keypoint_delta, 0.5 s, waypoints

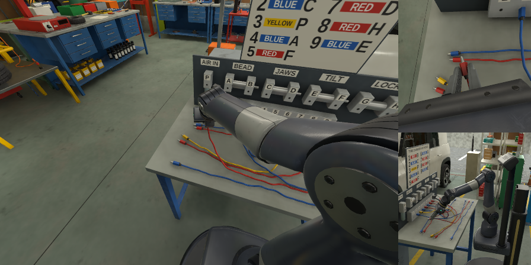R 34 423 471, -2 82 57, 100 0 5, 16. Base. Camera 531, 0 73 69, 100 0 0

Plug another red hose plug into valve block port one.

R568536592563500500530500485
